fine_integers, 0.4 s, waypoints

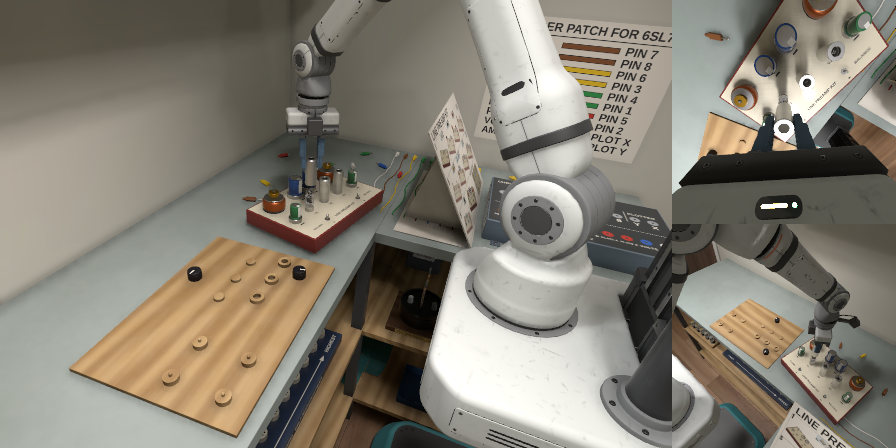R 527 -232 172, 0 0 -100, -83 -56 0, 26. Base. Camera 174 556 537, 29 -80 -52, -93 -37 6
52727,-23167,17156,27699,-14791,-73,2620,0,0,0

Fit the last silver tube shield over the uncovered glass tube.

52800,-23016,14907,27693,-14800,-71,1630,1,0,-1
